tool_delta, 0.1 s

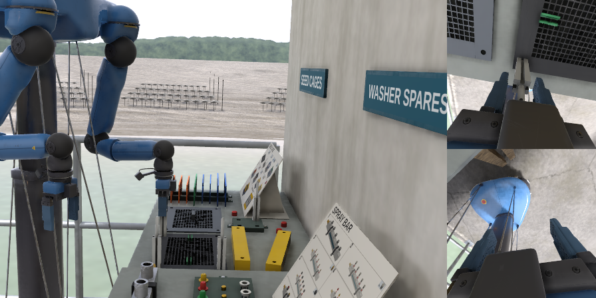R -458 464 1341, 0 100 0, -37 0 -93, 94. L -201 529 1674, 0 100 0, 5 0 -100, 44. Base. Camera 1459, 1 17 99, 100 -4 0

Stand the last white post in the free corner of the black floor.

R500500500 L500500496 B500500500
